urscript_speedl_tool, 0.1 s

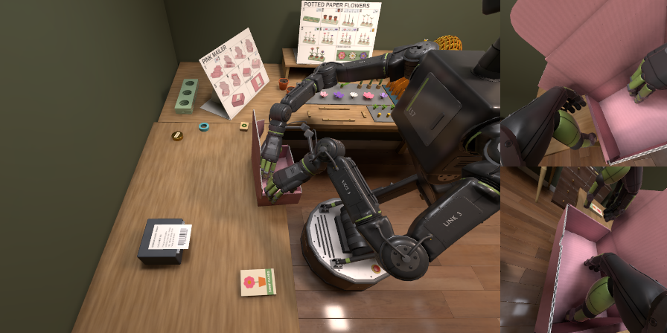R 105 738 600, -2 100 -1, -30 -1 -95, 96, tips 17 -7 123, 21 106 124, 3 105 125, -12 107 122, -28 103 103. L 119 653 431, -1 100 -1, 99 1 17, 58, tips 15 -11 125, 21 -84 125, 4 -84 126, -13 -84 122, -27 -86 110. Base. Camera 1533, 2 77 63, 100 -2 0

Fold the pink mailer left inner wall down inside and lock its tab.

speedl(in_tool([0.000, 0.000, 0.000, 0.00, 0.00, 0.00]), a=5) # right
rq_move(32) # right
set_thumb([-0.017, 0.002, 0.000]) # right
set_index([0.000, 0.000, 0.000]) # right
set_middle([0.007, 0.002, 0.013]) # right
set_ring([0.000, 0.000, 0.000]) # right
set_little([0.000, 0.000, 0.000]) # right
speedl(in_tool([0.000, 0.000, 0.000, 0.00, 0.00, 0.00]), a=5) # left
rq_move(102) # left
set_thumb([0.000, 0.000, 0.000]) # left
set_index([0.000, 0.000, 0.000]) # left
set_middle([0.000, 0.000, 0.000]) # left
set_ring([0.000, 0.000, 0.000]) # left
set_little([0.000, 0.000, 0.000]) # left
set_base([0.000, 0.000, 0.00])
